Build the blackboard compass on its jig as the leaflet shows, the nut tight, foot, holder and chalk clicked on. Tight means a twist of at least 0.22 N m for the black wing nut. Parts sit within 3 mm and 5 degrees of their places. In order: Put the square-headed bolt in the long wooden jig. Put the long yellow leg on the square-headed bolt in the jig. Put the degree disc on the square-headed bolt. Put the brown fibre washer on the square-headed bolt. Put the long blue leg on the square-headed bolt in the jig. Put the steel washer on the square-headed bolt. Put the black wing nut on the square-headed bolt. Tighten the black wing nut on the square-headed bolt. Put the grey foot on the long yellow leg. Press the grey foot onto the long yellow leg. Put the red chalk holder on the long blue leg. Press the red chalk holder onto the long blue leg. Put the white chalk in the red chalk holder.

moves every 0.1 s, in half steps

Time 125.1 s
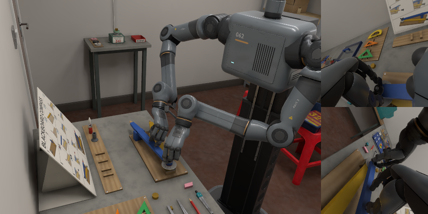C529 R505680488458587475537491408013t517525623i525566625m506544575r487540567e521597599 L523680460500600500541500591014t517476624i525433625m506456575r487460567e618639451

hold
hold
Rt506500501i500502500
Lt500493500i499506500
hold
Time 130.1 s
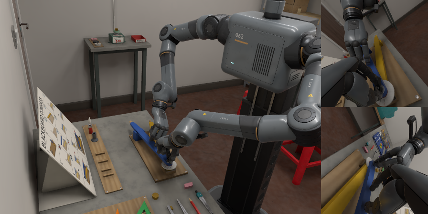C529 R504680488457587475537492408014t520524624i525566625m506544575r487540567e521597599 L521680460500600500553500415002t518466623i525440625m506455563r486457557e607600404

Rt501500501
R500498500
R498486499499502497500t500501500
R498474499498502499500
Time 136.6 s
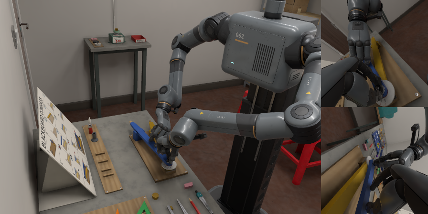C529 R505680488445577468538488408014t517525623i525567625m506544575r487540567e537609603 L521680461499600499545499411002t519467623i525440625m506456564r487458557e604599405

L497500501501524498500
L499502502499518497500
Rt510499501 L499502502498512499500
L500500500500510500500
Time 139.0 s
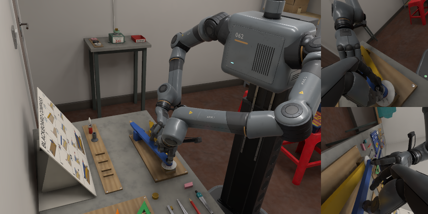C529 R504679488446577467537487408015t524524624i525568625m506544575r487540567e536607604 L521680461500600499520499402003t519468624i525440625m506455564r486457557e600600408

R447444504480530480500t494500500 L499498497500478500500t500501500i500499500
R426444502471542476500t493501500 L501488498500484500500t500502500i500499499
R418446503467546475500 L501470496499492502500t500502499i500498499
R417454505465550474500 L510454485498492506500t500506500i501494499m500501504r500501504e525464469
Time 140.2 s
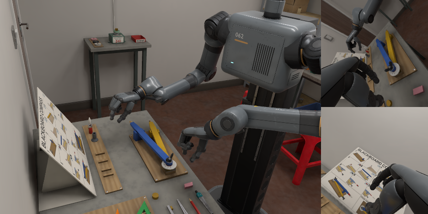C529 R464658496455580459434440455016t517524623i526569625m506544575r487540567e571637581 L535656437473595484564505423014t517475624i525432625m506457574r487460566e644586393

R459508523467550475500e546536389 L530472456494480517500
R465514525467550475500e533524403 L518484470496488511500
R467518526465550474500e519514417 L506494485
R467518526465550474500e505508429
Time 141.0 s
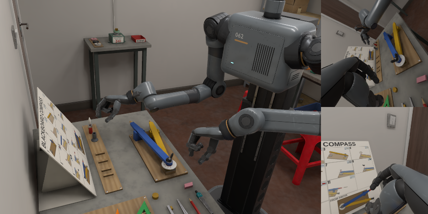C529 R450665507453574452414473543016t517524623i526569625m506544575r487540567e576643553 L541650429465590476572510431014t517475624i525432625m506457574r487460566e655586394

R493550540466550472500e481502504
R497558542467550475500e480500514
R497564537469546475500e474500518
R491562522474536479500e464500516
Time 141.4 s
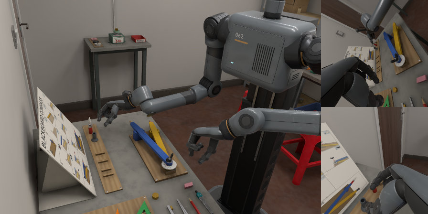C529 R448678517449571452438508578016t517524623i526569625m506544575r487540567e571643555 L541650429465590476572510431014t517475624i525432625m506457574r487460566e655586394

R484554498485522488500e459500512
R483536489495510496500e466500506
R489514494 L500500500
R498502499
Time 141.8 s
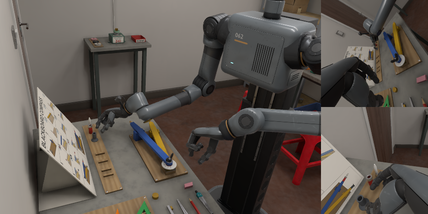C529 R444686517448570452447517583016t517524623i526569625m506544575r487540567e564643556 L541650429465590476572509431014t517475624i525432625m506457574r487460566e655586394

hold
hold
hold
hold
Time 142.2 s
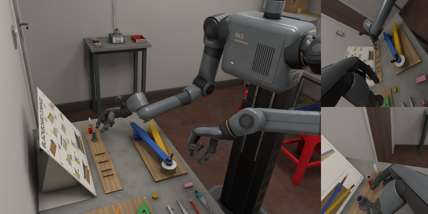C529 R445686517448570452447517583016t517524623i526569625m506544575r487540567e564643556 L541650429465590476572509431014t517475624i525432625m506457574r487460566e655586394

hold
hold
L502498501
hold
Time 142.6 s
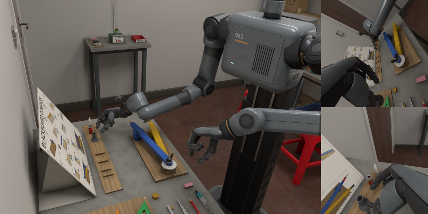C529 R445686517448571452447517583016t517524623i526569625m506544575r487540567e564643556 L541650429465590476572510431014t517475624i525432625m506457574r487460566e655586394

L502500501
hold
hold
R488508487499498497500e477496504
R478518474e456494509
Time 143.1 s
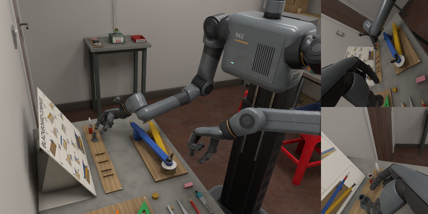C529 R444687516449571452447518583016t517524623i526569625m506544575r487540567e562643557 L541650429465590476572510431014t517475624i525432625m506457574r487460566e656586394

R474524473501498498500e452494509
R478526479e459494508
R487514489
hold
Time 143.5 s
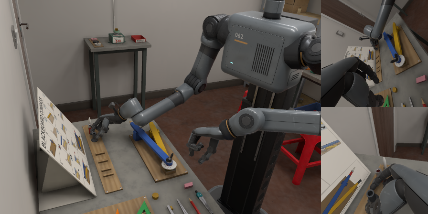C529 R439692511449571451446518582016t517524623i526569625m506544575r487540567e554642558 L541650429465590476572509431014t517475624i525432625m506457574r487460566e656586394

hold
hold
hold
Rt500504500i500496500
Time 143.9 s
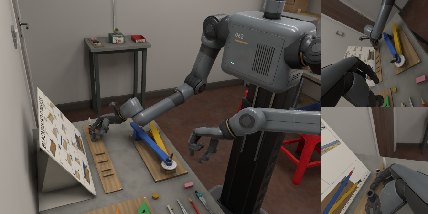C529 R439692511449571451446518582016t517524623i526569625m506544575r487540567e554642558 L541650429465590476572509431014t517475624i525432625m506457574r487460566e656586394

hold
Rt500504500i500496500
Rt500504500i500496500
Ri500496500
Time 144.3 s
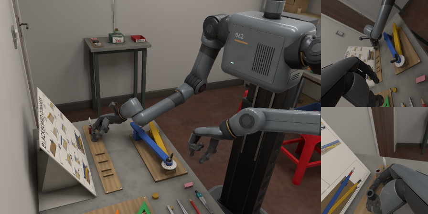C529 R439692511449571451446518582008t517529623i525564625m506544575r487540567e554642558 L541650429465590476572510431014t517475624i525432625m506457574r487460566e656586394

Rt500504500i500496500
Rt500504500i500496500
Rt500499500i500499500
Rt501503499i500496499m500500499r500501499
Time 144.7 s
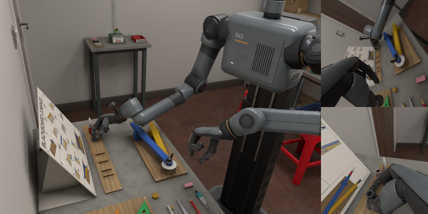C529 R439691511449571451446518582006t517530624i525562625m506544575r487540567e554642558 L541650429465590476572509431014t517475624i525432625m506457574r487460566e656586394

Rt501507498i500493497m500500497r500500497
Rt501509497i500492497
Rt501509498i500492498m500500497r500500497
Rm500500497r500500497
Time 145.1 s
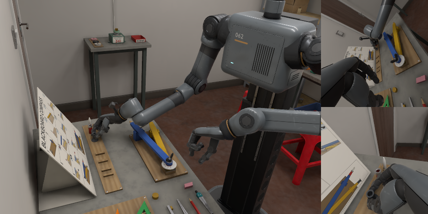C529 R439692511449571451446518582003t516532623i525560624m506544572r487540564e554642558 L541650429465590476572509431014t517475624i525432625m506457574r487460566e656586394

Rm500500497r500500497
Ri499492497m500500497r500500497
R502490501
R503470503503498499500m500500497r500501497
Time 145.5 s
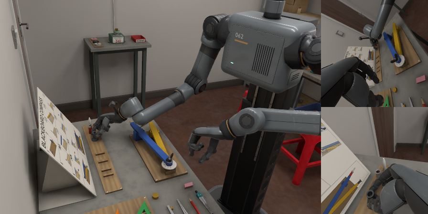C529 R440690511450571451446518582003t516532623i525560625m506544568r487540560e554642558 L541650429465590476572509431014t517475624i525432625m506457574r487460566e656586394

R514450509512492496500
R532438523528482489500
R549438534538474484500m500501498r500501499e507490554
R558450539546470481500e504486562
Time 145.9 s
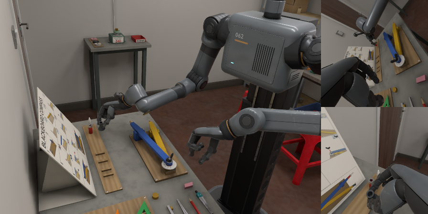C529 R448678517462585463435505576004t516532623i525560625m506544565r487542557e556641565 L541650429465590476572510431014t517475624i525432625m506457574r487460566e656586394

R562464541550468481500
R562474541552466481500m500500499r500501499
R563482541553466479500
R563490541551468479500
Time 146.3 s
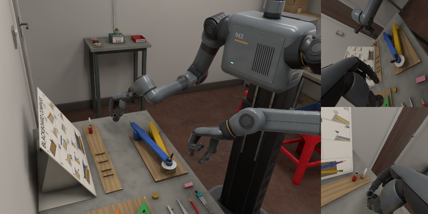C529 R460673526479597488420490560004t516532623i525560625m506545564r486543557e558637577 L541650429465590476572510431014t517475624i525432625m506457574r487460566e656586394

R564496539551468479500e498476551
R564502539551468479500e496474550
R566508540553468479500e499474547
R566514540553468479500
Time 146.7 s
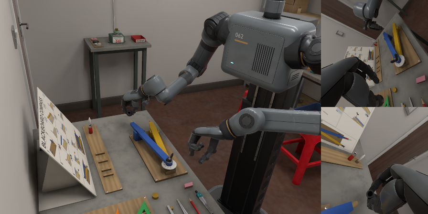C529 R477673537494596528406485530004t516532623i525560625m506545564r486543556e558632588 L541650429465590476572509431014t517475624i525432625m506457574r487460566e656586394

R566520540550468481500
R566528540548468480500
R567538538548470480500
R564548535548470482500
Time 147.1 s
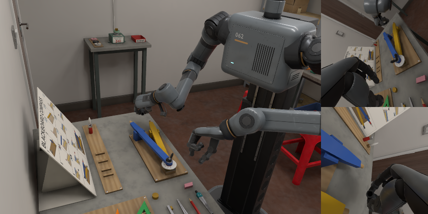C529 R490678546496582557400492505004t516532623i525560625m506545564r486543556e559627596 L541650429465590476572510431014t517475624i525432625m506457574r487460566e656586394

R554550522538476484500e492490510
R537546503526486488500
R520530493513492494500
R508514495
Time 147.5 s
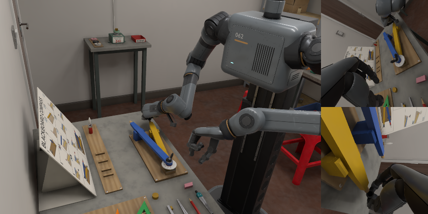C529 R498688549493568573400500491004t516532623i525560625m506545564r486543556e557626596 L541650429465590476572509431014t517475624i525432625m506457574r487460566e656586394

Rt503508498
hold
hold
hold
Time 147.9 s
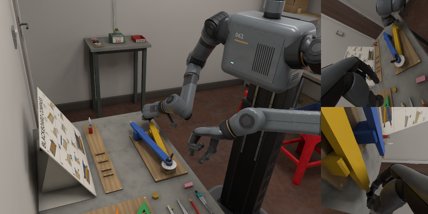C529 R499688549494569572400500491004t517532623i525560625m506545564r486543556e557626596 L541650429465590476572509431014t517475624i525432625m506457574r487460566e656586394

hold
hold
R501500496500502500500
R501502492503502499500
R500504489504502500500
